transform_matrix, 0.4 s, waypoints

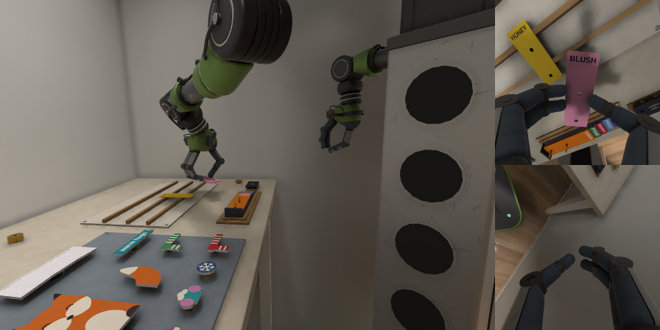R 277 -224 133, 53 0 -85, 85 0 53, 6, tips 0 -13 146, 12 11 147, -12 11 147. L 446 146 53, 1 1 -100, 15 -99 -1, 27, tips 0 22 129, 12 -22 131, -12 -22 131. Base. Camera -231 466 218, 80 -57 -17, -58 -81 -3
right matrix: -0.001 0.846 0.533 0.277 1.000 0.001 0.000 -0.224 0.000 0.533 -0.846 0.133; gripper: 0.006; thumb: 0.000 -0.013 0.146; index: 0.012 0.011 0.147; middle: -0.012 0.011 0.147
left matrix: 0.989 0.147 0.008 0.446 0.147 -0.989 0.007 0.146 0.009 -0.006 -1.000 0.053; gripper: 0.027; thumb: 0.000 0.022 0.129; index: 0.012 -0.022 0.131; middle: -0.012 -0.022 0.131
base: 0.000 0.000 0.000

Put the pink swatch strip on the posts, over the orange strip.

right index: 0.012 0.010 0.145; middle: -0.012 0.010 0.145
left matrix: 0.869 -0.495 0.000 0.324 -0.495 -0.869 0.001 0.147 -0.001 -0.001 -1.000 0.053; gripper: 0.012; thumb: 0.000 0.016 0.127; index: 0.012 -0.017 0.129; middle: -0.012 -0.017 0.129
base: 0.000 0.000 -0.001
